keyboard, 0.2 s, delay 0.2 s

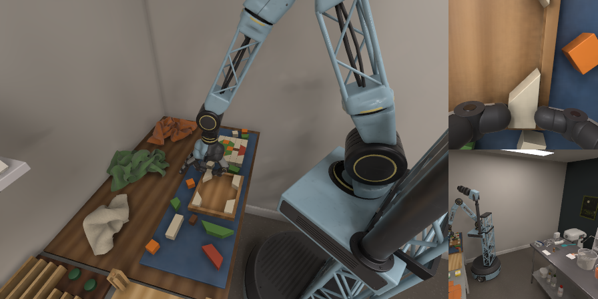R -45 640 590, -4 100 1, -97 -4 24, 22, tips 0 -24 158, 30 109 168, 0 21 160, -30 110 168. Camera 687, 2 65 76, 100 -3 0

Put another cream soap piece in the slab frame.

> w1 x15
